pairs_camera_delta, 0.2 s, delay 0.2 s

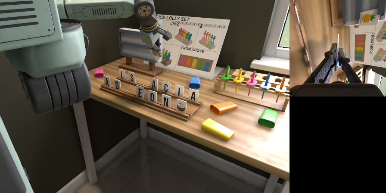R 57 -192 889, 25 45 86, 55 -80 26, 2. Camera 426, -2 -88 -48

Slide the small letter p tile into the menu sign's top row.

position x=+58 y=-51 z=+43 rotation rx=-9.5 ry=-4.5 rz=+13.1 grip=-2
